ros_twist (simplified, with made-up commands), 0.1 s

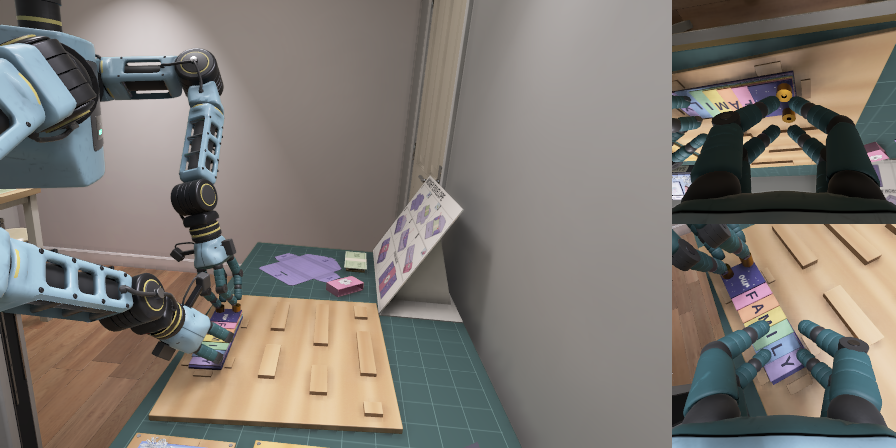R 277 -217 45, 57 45 -69, 58 -81 -5, 29, tips 19 -22 131, 19 23 131, -19 22 131, -19 -23 131. L 332 -91 65, 25 -19 -95, 61 79 0, 8, tips 18 12 131, 19 -12 131, -19 -12 131, -19 12 131. Base. Camera 152 -887 481, 45 84 -29, 89 -45 7

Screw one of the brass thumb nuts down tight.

right_twist: {linear: {x: 0.000, y: 0.000, z: 0.000}, angular: {x: 0.00, y: 0.00, z: 0.00}}
right_gripper: {position: 0.029}
right_thumb: {thumb_x: 0.000, thumb_y: 0.000, thumb_z: 0.000}
right_index: {index_x: 0.000, index_y: 0.000, index_z: 0.000}
right_middle: {middle_x: 0.000, middle_y: 0.000, middle_z: 0.000}
right_ring: {ring_x: 0.000, ring_y: 0.000, ring_z: 0.000}
left_twist: {linear: {x: 0.009, y: 0.016, z: 0.010}, angular: {x: 0.00, y: -0.02, z: 1.16}}
left_gripper: {position: 0.007}
left_thumb: {thumb_x: 0.000, thumb_y: 0.000, thumb_z: 0.000}
left_index: {index_x: 0.000, index_y: 0.000, index_z: 0.000}
left_middle: {middle_x: 0.000, middle_y: 0.000, middle_z: 0.000}
left_ring: {ring_x: 0.000, ring_y: 0.000, ring_z: 0.000}
cmd_vel: {linear: {x: 0.000, y: 0.000}, angular: {z: 0.00}}
